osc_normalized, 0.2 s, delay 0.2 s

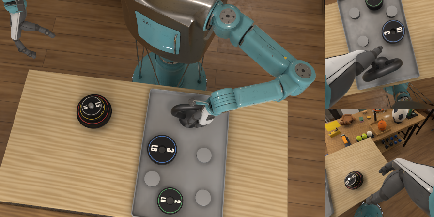R 476 -258 293, -15 65 -74, 74 -42 -52, 85, tips 15 -3 124, 21 96 126, 4 97 126. L 358 270 135, -41 -66 -63, -48 -43 76, 0, tips 64 -96 80, 23 -81 105, 5 -84 111. Base. Camera 810 378 1313, -31 -16 -94, -49 87 1

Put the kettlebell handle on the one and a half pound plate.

[0.000, 0.000, 0.000, 0.000, 0.000, 0.000, -0.76, 0.000, 0.000, 0.000, 0.000, 0.000, 0.000, 0.000, 0.000, 0.000, -0.046, -0.078, -0.075, 0.000, 0.000, 0.000, 1.00, 0.000, 0.000, 0.000, 0.000, 0.000, 0.000, 0.000, 0.000, 0.000, 0.000, 0.000, 0.000]
